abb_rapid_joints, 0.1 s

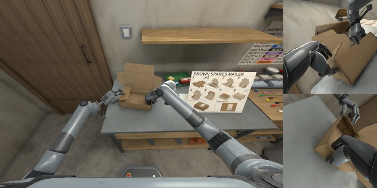R joints 27 29 -34 98 55 -70 -45, 568 -73 834, 19 -9 -98, 13 99 -6, 4, tips 16 34 124, 24 55 123, 6 54 123, -14 42 54. L joints 1 31 -7 100 115 -34 -85, 589 159 884, 59 -56 -58, -38 44 -81, 42, tips 16 -17 124, 26 -76 125, 6 -75 125, -13 -40 67. Torso joints 670. Base. Head 0 48. Camera 124 1 1423, 67 0 -74, 0 -100 0
T_ROB_R: MoveAbsJ [27.5,29.4,-34.1,98.3,54.7,-70.2,-44.7], vmax, fine, tool0;
T_ROB_R: g_MoveTo 4.1;
T_ROB_R: Set_thumb [16.1,33.8,123.5];
T_ROB_R: Set_index [24.2,54.6,122.8];
T_ROB_R: Set_middle [5.6,54.2,122.6];
T_ROB_R: Set_ring [-13.6,42.4,53.6];
T_ROB_L: MoveAbsJ [0.8,31.4,-7.0,99.9,115.2,-34.1,-84.7], vmax, fine, tool0;
T_ROB_L: g_MoveTo 42.5;
T_ROB_L: Set_thumb [15.7,-16.7,123.6];
T_ROB_L: Set_index [26.2,-76.2,124.6];
T_ROB_L: Set_middle [5.6,-75.2,124.5];
T_ROB_L: Set_ring [-13.1,-40.4,66.7];
Set_torso [669.5];
Set_base [0.0,0.0,0.0];
Set_head [0.1,47.9];

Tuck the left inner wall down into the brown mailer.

T_ROB_R: MoveAbsJ [27.4,28.9,-34.2,96.0,56.0,-69.6,-45.8], vmax, fine, tool0;
T_ROB_R: g_MoveTo 0.4;
T_ROB_R: Set_thumb [19.1,56.4,115.0];
T_ROB_R: Set_index [23.2,47.7,120.3];
T_ROB_R: Set_middle [5.6,48.3,119.8];
T_ROB_R: Set_ring [-13.6,42.5,56.5];
T_ROB_L: MoveAbsJ [7.3,36.3,-11.2,96.3,112.8,-40.3,-80.4], vmax, fine, tool0;
T_ROB_L: g_MoveTo 40.5;
T_ROB_L: Set_thumb [17.2,-18.5,123.8];
T_ROB_L: Set_index [26.1,-75.8,124.7];
T_ROB_L: Set_middle [5.6,-75.0,124.6];
T_ROB_L: Set_ring [-13.1,-40.7,66.8];
Set_torso [668.7];
